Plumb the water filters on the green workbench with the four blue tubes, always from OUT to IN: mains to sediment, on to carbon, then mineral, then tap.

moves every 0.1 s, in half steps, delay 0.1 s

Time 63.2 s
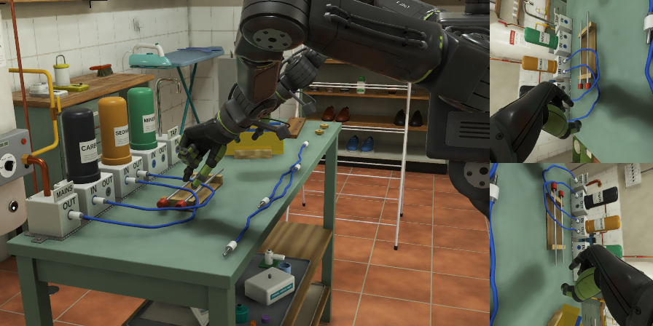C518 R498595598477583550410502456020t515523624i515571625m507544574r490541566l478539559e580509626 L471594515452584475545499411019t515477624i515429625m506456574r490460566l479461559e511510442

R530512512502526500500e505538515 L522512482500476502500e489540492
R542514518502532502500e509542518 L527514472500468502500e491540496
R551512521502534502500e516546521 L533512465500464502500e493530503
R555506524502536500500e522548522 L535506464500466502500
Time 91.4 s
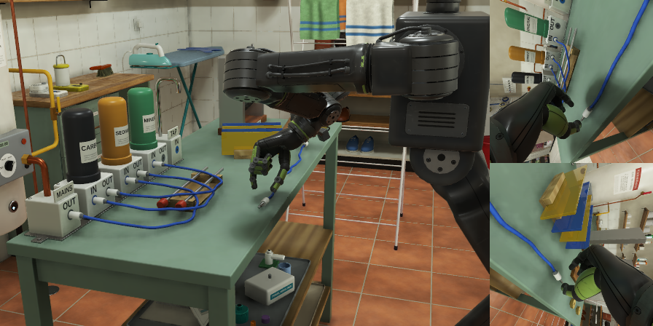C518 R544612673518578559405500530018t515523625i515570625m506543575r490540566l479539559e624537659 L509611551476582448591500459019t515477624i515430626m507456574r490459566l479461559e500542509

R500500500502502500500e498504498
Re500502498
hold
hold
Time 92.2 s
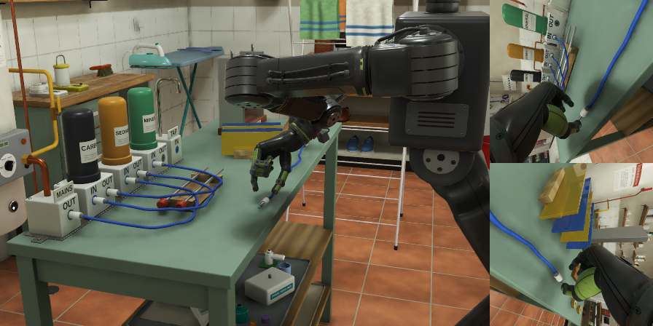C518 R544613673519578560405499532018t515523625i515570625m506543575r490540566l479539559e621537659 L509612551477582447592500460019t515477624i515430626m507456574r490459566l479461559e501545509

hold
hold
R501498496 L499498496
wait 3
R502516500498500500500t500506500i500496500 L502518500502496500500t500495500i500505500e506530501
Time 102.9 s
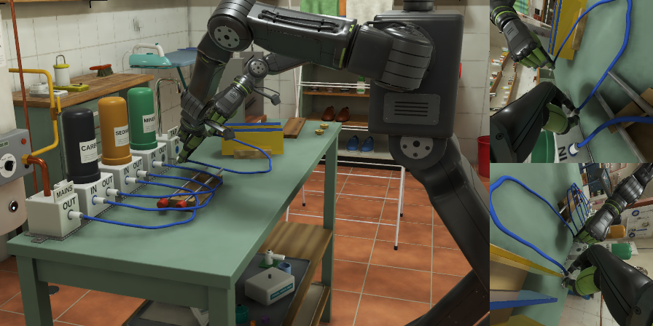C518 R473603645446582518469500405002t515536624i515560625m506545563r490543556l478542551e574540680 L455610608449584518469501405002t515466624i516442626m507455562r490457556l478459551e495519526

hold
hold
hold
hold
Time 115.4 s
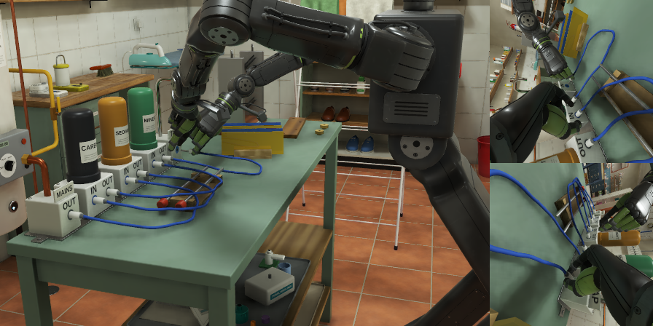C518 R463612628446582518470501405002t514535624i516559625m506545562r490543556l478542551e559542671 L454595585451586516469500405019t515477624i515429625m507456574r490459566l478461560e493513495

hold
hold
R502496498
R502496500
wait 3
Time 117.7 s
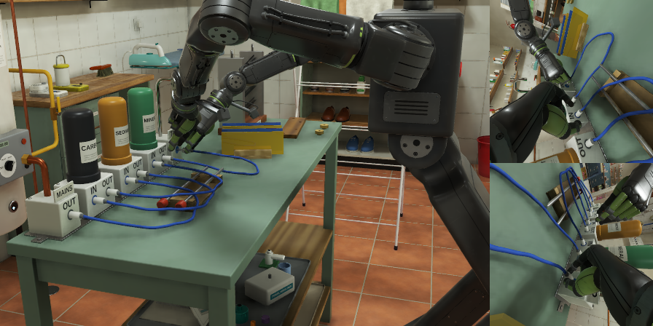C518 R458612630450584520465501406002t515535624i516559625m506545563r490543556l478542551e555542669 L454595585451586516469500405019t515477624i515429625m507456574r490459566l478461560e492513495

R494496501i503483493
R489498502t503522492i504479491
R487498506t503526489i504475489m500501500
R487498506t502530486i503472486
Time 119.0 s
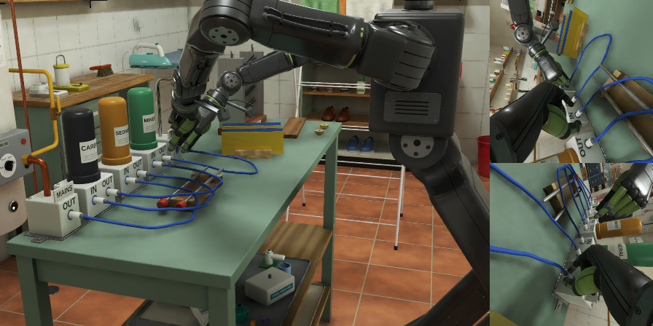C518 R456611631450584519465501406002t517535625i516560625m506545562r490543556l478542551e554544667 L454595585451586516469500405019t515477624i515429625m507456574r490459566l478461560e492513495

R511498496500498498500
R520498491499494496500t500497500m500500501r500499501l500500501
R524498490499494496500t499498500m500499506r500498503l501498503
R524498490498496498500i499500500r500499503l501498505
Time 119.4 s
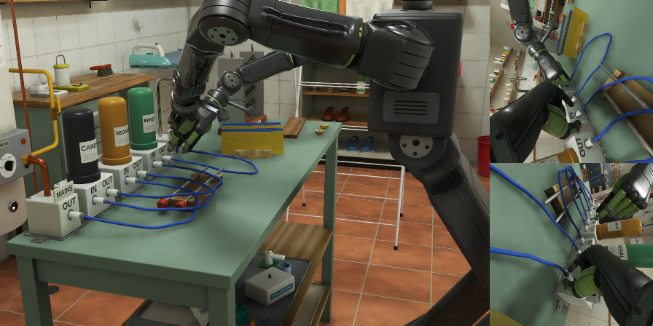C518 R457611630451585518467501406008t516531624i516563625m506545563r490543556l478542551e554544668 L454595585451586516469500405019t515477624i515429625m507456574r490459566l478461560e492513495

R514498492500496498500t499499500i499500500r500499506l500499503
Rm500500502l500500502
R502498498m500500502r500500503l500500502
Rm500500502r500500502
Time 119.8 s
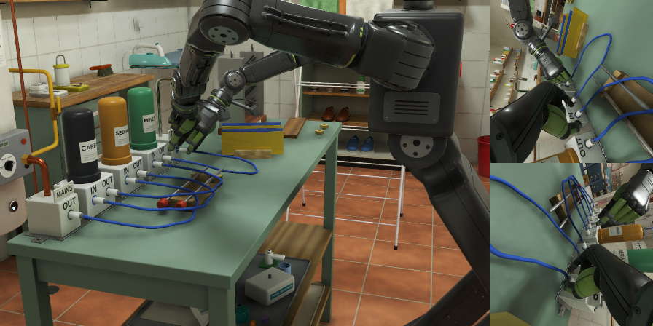C518 R460612629452586517470501405009t516530624i515564625m507544568r490541562l478540556e556544669 L454595585451586516469500405019t515477624i515429625m507456574r490459566l478461560e492513495

Rm500500502r500500502l501500502
Rm500500502
Rm500500502r500500502l501500502
Rm500500502r500499501
Rm500500502
Rm499500502
Rt499505500i500496500
R500498498m500500501
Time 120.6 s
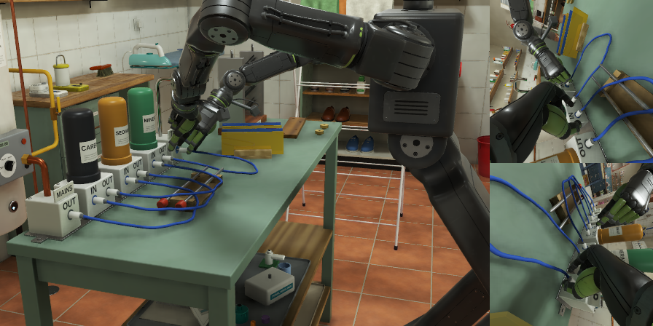C518 R460612629452586517470501405009t515530624i515564625m506543573r490540566l479539559e556544669 L454595585451586516469500405019t515477624i515429625m507456574r490459566l478461560e492513495

Rt500505500i501495500
Rt500505500i500495500
Rt500505500i500495500
Rt500505500i500495500
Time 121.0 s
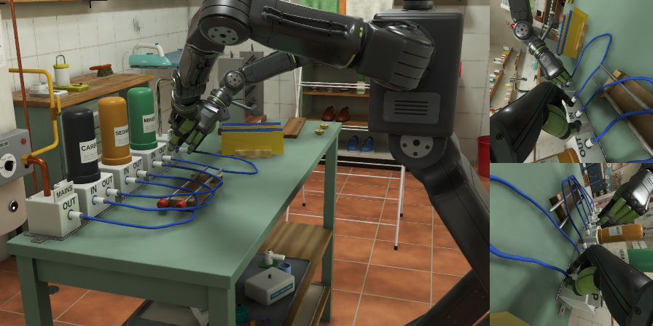C518 R460612629452586517470501405000t515536625i516558626m506543574r490540566l479539559e556544669 L454595585451586516469500405019t515477624i515429625m507456574r490459566l478461560e492513495

R500498498t500499500i501495500
R492498501i501494499
R485498503t501511497i502491497
R481496507t500513496i501491496m500500498r500500499l500500499
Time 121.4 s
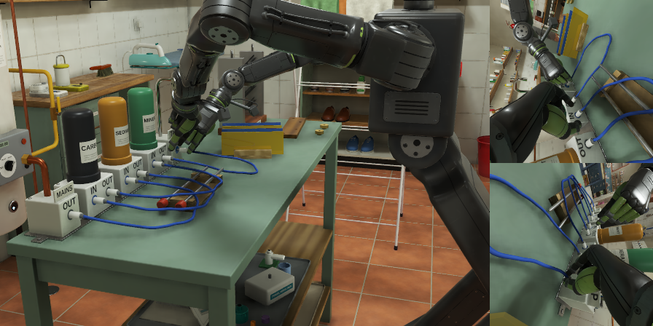C518 R459612629452586517470501405000t515534625i516554626m506543574r490540566l479539559e555544668 L454595585451586516469500405019t515477624i515429625m507456574r490459566l478461560e492513495

R478496508t500514496i501490496r500501498l500500498
R476496512500502502500t499515496i502489496m500500497r500500497
R471496515t498516495i502488495r500500497l501500498
R467498516t497511497i501492497m500500498
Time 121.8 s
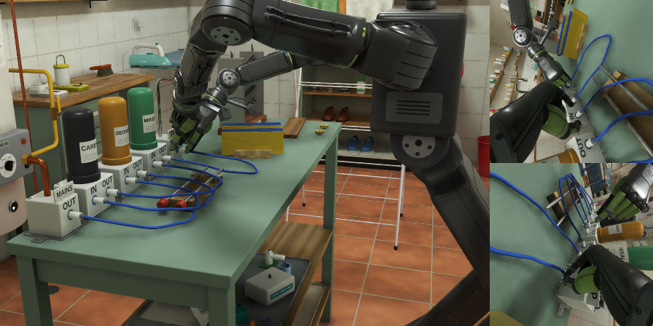C518 R457611630453587516470501405000t519536625i517554626m506543571r490540564l478540557e553546667 L455594585450585516469500405019t515477624i515429625m507456574r490459566l478461560e492513495

R466498518
R480500511
hold
hold
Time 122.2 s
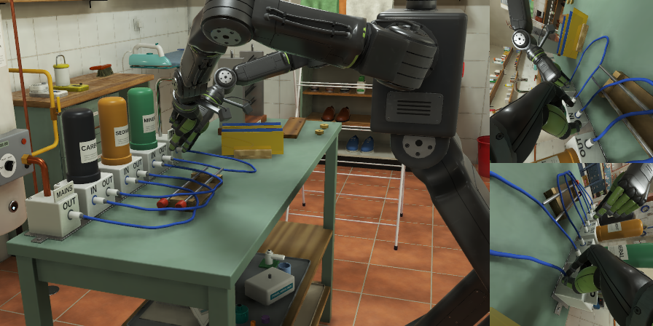C518 R455611630453587516470501405000t519536625i517554625m507543570r490540562l479540556e552547665 L455594585451585516469500405019t515477624i515429625m507456574r490459566l478461560e492514495

hold
R493500507m500500501r500501500e503494505
R506500503e510488512
R512500500
R513498498m500500499
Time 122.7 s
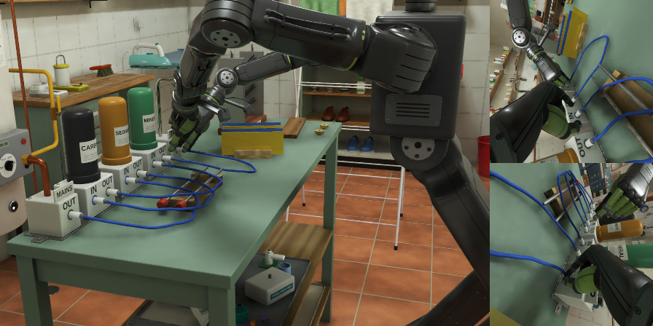C518 R456611630452586516469501405000t518536625i517555626m506543571r490541562l479540556e552546666 L454595585451586516469500405019t515477624i515429625m507456574r490459566l478461560e492514495

R513498498
Rt500512496i502489497m500500498r500500499l500500499
Rt500512496i502488496r500500498
R507500497t501508497i502490497l500501499
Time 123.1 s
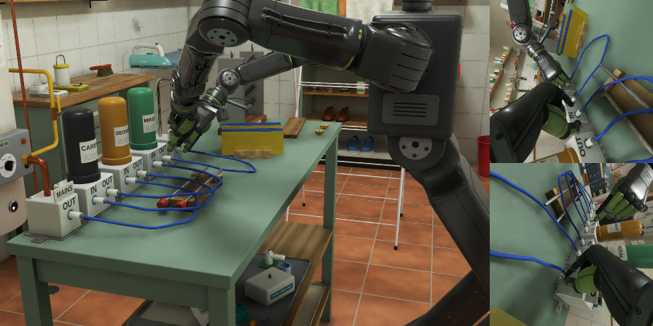C518 R457611631451586517469501405000t515539625i516556626m507543570r490541562l479540556e554544668 L454595585451586516469500405019t515477624i515429625m507456574r490459566l478461560e492513495

hold
R504502499t501501499i500496498m500500501r500500501l500500501
R502502498t501491500i499507499m500500504r500500502l501499503
Rt501484500i499514499m500500505r500498503l500499504
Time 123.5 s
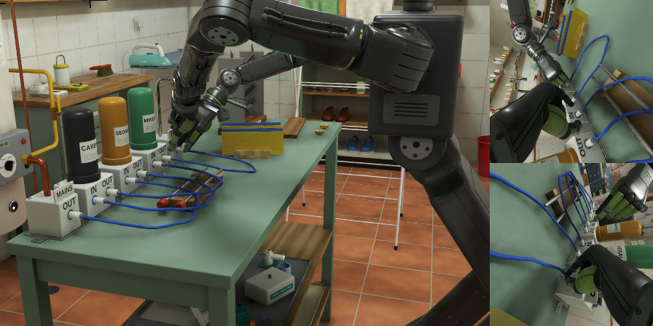C518 R457611630451586517469501405000t514539624i516556626m507543569r490541561l478540556e554544668 L454595585451586516469500405019t515477624i515429625m507456574r490459566l478461560e493513495

R502498500t501484501i499515500r500499503l500499503
R502494498t500491500i499509500
R507490497r500500502 L502496498
R516476499r500501501 L505490493
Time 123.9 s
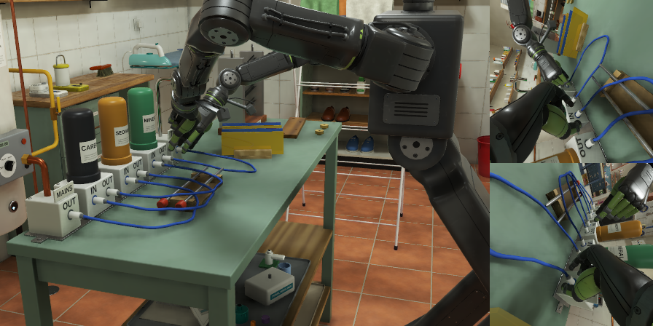C518 R457611630452586517469501405018t515524624i515570625m507543574r490540565l478539559e554545668 L454595585451586516469500405019t515477624i515429625m507456574r490459566l478461560e493513495

R528462501r500501501 L511482486
R545448500 L518474477
R557440500e543456530 L522470469e504488487
R563438501e549454531 L522470467e514474470
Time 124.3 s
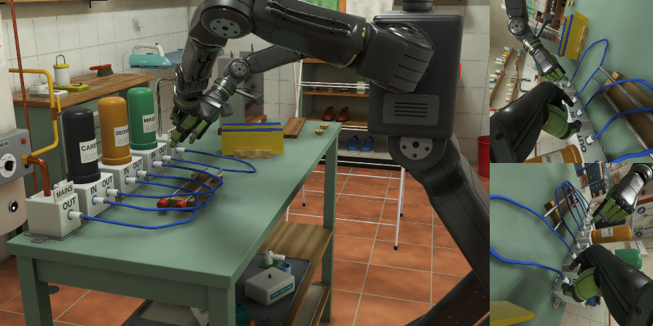C518 R464602631452586517469501405018t515523624i515570625m507543574r490540566l478539559e559539672 L456591581451586516469500405019t515477624i515429625m507456574r490459566l478461560e494510492

R564438504e552458528 L523470465
R564438504 L522470467
R560440503 L522472469
R546452502500498500500 L516476477
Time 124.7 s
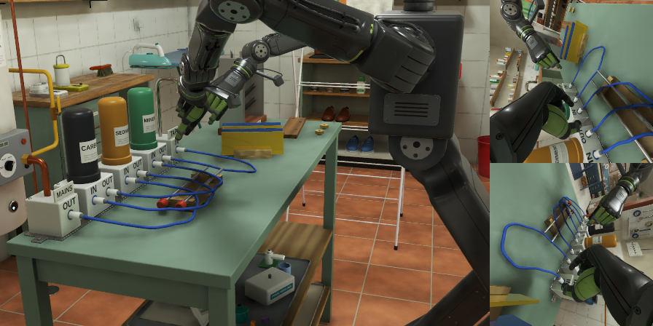C518 R478589632452586517469501405019t515523624i515570625m507543574r490540566l478539559e571530679 L461584574451585516469500405019t515477624i515429625m507456574r490459566l478461560e498503485

R529466499 L511482484
R513480498 L506490491
R504492499
hold
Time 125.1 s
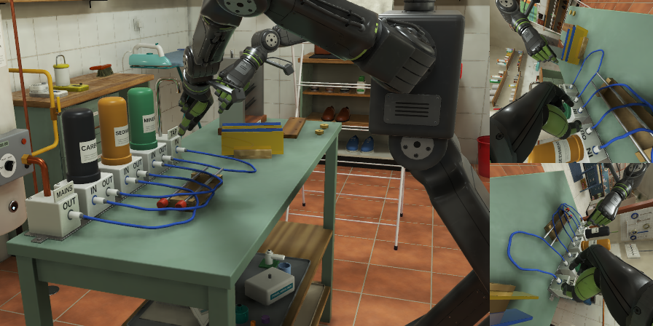C518 R483583632451586516470501405019t515523624i515570625m507543574r490540566l478539559e578527681 L463581572451585516469500405019t515477624i515429625m507456574r490459566l478461560e500501481

hold
L502498498
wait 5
L500500498
hold
hold
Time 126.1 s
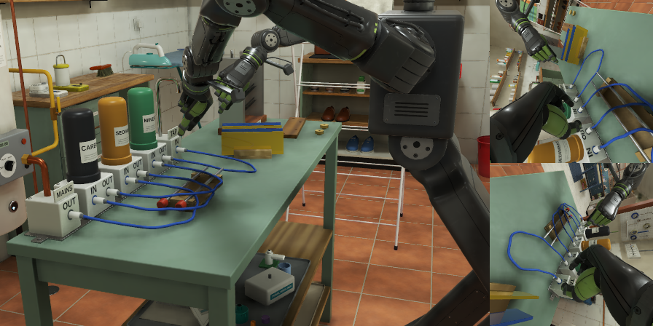C518 R483583632452586516470501405019t515523624i515570625m507543574r490540566l478539559e579527681 L463582572451586516469500405019t515477624i515429625m507456574r490459566l478461560e500501481

hold
hold
hold
hold
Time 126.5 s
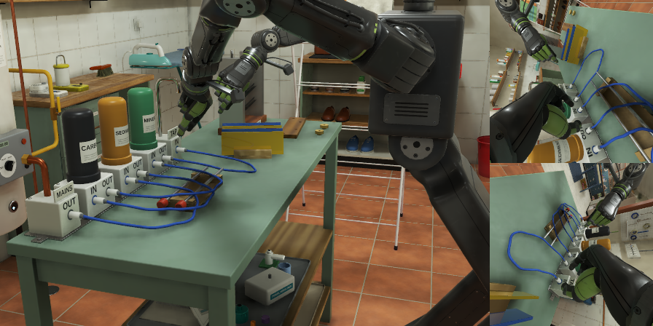C518 R483583632452586516470501405019t515523624i515570625m507543574r490540566l478539559e579527681 L462582572451586516469500405019t515477624i515429625m507456574r490459566l478461560e500501481

hold
hold
hold
hold
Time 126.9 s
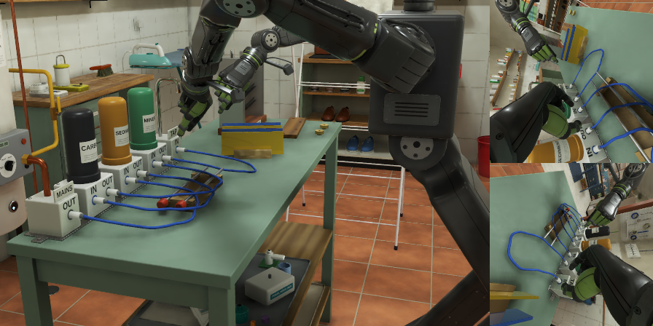C518 R483583632452586516470501405019t515523624i515570625m507543574r490540566l478539559e579527681 L462582572451586516469500405019t515477624i515429625m507456574r490459566l478461560e500501481

done
